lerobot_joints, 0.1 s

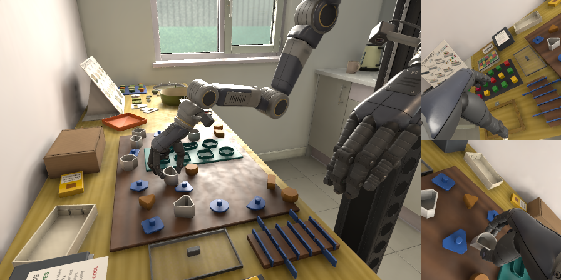R joints 3 29 -17 73 0 -65 14, 608 -140 904, 0 0 -100, 100 0 0, 31, tips 15 21 125, 24 67 126, 7 68 126, -10 40 66, -21 39 60. L joints 71 48 -61 123 43 -98 21, 432 286 1099, 0 0 -100, -100 0 0, 96, tips 15 12 123, 21 -106 124, 4 -106 125, -13 -107 122, -28 -104 102. Torso joints 687. Base. Camera 745 477 1278, -36 -84 -41, -92 40 -1
{"right_j1.pos": 3.5, "right_j2.pos": 29.4, "right_j3.pos": -16.9, "right_j4.pos": 72.6, "right_j5.pos": -0.3, "right_j6.pos": -64.9, "right_j7.pos": 14.0, "right_grip.pos": 33, "right_thumb_x.pos": 15.1, "right_thumb_y.pos": 21.4, "right_thumb_z.pos": 124.8, "right_index_x.pos": 24.1, "right_index_y.pos": 67.0, "right_index_z.pos": 125.8, "right_middle_x.pos": 6.7, "right_middle_y.pos": 68.3, "right_middle_z.pos": 125.7, "right_ring_x.pos": -9.7, "right_ring_y.pos": 40.0, "right_ring_z.pos": 66.1, "right_little_x.pos": -20.9, "right_little_y.pos": 39.4, "right_little_z.pos": 59.6, "left_j1.pos": 71.1, "left_j2.pos": 47.9, "left_j3.pos": -60.8, "left_j4.pos": 122.7, "left_j5.pos": 43.4, "left_j6.pos": -98.0, "left_j7.pos": 21.2, "left_grip.pos": 100, "left_thumb_x.pos": 15.0, "left_thumb_y.pos": 12.0, "left_thumb_z.pos": 123.1, "left_index_x.pos": 21.1, "left_index_y.pos": -105.7, "left_index_z.pos": 124.2, "left_middle_x.pos": 4.0, "left_middle_y.pos": -106.2, "left_middle_z.pos": 125.3, "left_ring_x.pos": -12.6, "left_ring_y.pos": -106.9, "left_ring_z.pos": 121.5, "left_little_x.pos": -28.2, "left_little_y.pos": -104.4, "left_little_z.pos": 102.2, "t1.pos": 687.4, "forward.pos": 0.0, "left.pos": 0.0, "turn_left.pos": 0.0}

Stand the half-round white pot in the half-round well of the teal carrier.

{"right_j1.pos": 4.5, "right_j2.pos": 30.2, "right_j3.pos": -16.7, "right_j4.pos": 76.3, "right_j5.pos": 1.8, "right_j6.pos": -69.0, "right_j7.pos": 10.8, "right_grip.pos": 15, "right_thumb_x.pos": 16.1, "right_thumb_y.pos": 34.8, "right_thumb_z.pos": 122.2, "right_index_x.pos": 23.0, "right_index_y.pos": 63.7, "right_index_z.pos": 124.7, "right_middle_x.pos": 6.1, "right_middle_y.pos": 63.2, "right_middle_z.pos": 123.6, "right_ring_x.pos": -9.7, "right_ring_y.pos": 40.0, "right_ring_z.pos": 63.1, "right_little_x.pos": -20.9, "right_little_y.pos": 39.4, "right_little_z.pos": 57.6, "left_j1.pos": 71.1, "left_j2.pos": 47.8, "left_j3.pos": -60.8, "left_j4.pos": 122.8, "left_j5.pos": 43.4, "left_j6.pos": -98.0, "left_j7.pos": 21.2, "left_grip.pos": 100, "left_thumb_x.pos": 15.0, "left_thumb_y.pos": 12.0, "left_thumb_z.pos": 123.1, "left_index_x.pos": 21.1, "left_index_y.pos": -105.7, "left_index_z.pos": 124.2, "left_middle_x.pos": 4.0, "left_middle_y.pos": -106.2, "left_middle_z.pos": 125.3, "left_ring_x.pos": -12.6, "left_ring_y.pos": -106.9, "left_ring_z.pos": 121.5, "left_little_x.pos": -28.2, "left_little_y.pos": -104.4, "left_little_z.pos": 102.2, "t1.pos": 687.4, "forward.pos": 0.0, "left.pos": 0.0, "turn_left.pos": 0.0}
